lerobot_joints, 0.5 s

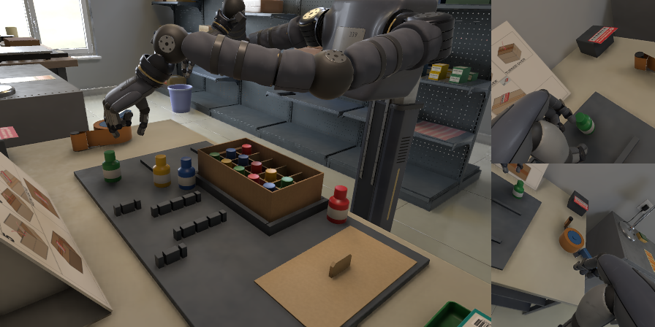R joints 55 58 -38 131 57 -98 54, 473 -246 191, 0 0 -100, 100 0 0, 96, tips 15 -12 123, 21 106 124, 4 106 125, -13 107 122, -28 104 102. L joints 77 13 -61 50 58 -63 29, 756 75 130, -4 -21 -98, -99 12 2, 22, tips 15 -21 124, 15 -72 126, 7 -44 74, -10 -41 66, -22 -39 59. Torso joints 632. Base. Camera 824 847 386, -38 -83 -41, -91 41 3
{"right_j1.pos": 55.5, "right_j2.pos": 58.2, "right_j3.pos": -37.6, "right_j4.pos": 130.5, "right_j5.pos": 57.2, "right_j6.pos": -98.2, "right_j7.pos": 53.5, "right_grip.pos": 100, "right_thumb_x.pos": 14.9, "right_thumb_y.pos": -12.0, "right_thumb_z.pos": 123.1, "right_index_x.pos": 21.1, "right_index_y.pos": 105.6, "right_index_z.pos": 124.2, "right_middle_x.pos": 3.9, "right_middle_y.pos": 106.3, "right_middle_z.pos": 125.3, "right_ring_x.pos": -12.5, "right_ring_y.pos": 106.7, "right_ring_z.pos": 121.6, "right_little_x.pos": -28.1, "right_little_y.pos": 104.4, "right_little_z.pos": 102.2, "left_j1.pos": 77.4, "left_j2.pos": 13.3, "left_j3.pos": -61.5, "left_j4.pos": 49.7, "left_j5.pos": 58.2, "left_j6.pos": -63.1, "left_j7.pos": 29.0, "left_grip.pos": 23, "left_thumb_x.pos": 15.2, "left_thumb_y.pos": -21.3, "left_thumb_z.pos": 124.2, "left_index_x.pos": 15.0, "left_index_y.pos": -72.4, "left_index_z.pos": 125.7, "left_middle_x.pos": 6.7, "left_middle_y.pos": -43.5, "left_middle_z.pos": 74.1, "left_ring_x.pos": -9.9, "left_ring_y.pos": -40.7, "left_ring_z.pos": 65.7, "left_little_x.pos": -21.7, "left_little_y.pos": -39.1, "left_little_z.pos": 59.4, "t1.pos": 632.2, "forward.pos": 0.0, "left.pos": 0.0, "turn_left.pos": 0.0}

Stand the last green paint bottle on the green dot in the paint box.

{"right_j1.pos": 55.5, "right_j2.pos": 58.1, "right_j3.pos": -37.6, "right_j4.pos": 130.5, "right_j5.pos": 57.2, "right_j6.pos": -98.2, "right_j7.pos": 53.6, "right_grip.pos": 100, "right_thumb_x.pos": 14.9, "right_thumb_y.pos": -12.0, "right_thumb_z.pos": 123.1, "right_index_x.pos": 21.1, "right_index_y.pos": 105.6, "right_index_z.pos": 124.3, "right_middle_x.pos": 3.9, "right_middle_y.pos": 106.3, "right_middle_z.pos": 125.3, "right_ring_x.pos": -12.6, "right_ring_y.pos": 106.7, "right_ring_z.pos": 121.6, "right_little_x.pos": -28.1, "right_little_y.pos": 104.3, "right_little_z.pos": 102.2, "left_j1.pos": 81.6, "left_j2.pos": -1.7, "left_j3.pos": -60.8, "left_j4.pos": 19.4, "left_j5.pos": 56.4, "left_j6.pos": -53.0, "left_j7.pos": 21.9, "left_grip.pos": 22, "left_thumb_x.pos": 15.3, "left_thumb_y.pos": -21.0, "left_thumb_z.pos": 124.2, "left_index_x.pos": 14.8, "left_index_y.pos": -72.3, "left_index_z.pos": 125.7, "left_middle_x.pos": 6.6, "left_middle_y.pos": -43.6, "left_middle_z.pos": 74.3, "left_ring_x.pos": -10.0, "left_ring_y.pos": -40.7, "left_ring_z.pos": 65.3, "left_little_x.pos": -21.6, "left_little_y.pos": -38.7, "left_little_z.pos": 59.6, "t1.pos": 632.2, "forward.pos": -0.1, "left.pos": 0.0, "turn_left.pos": 0.0}
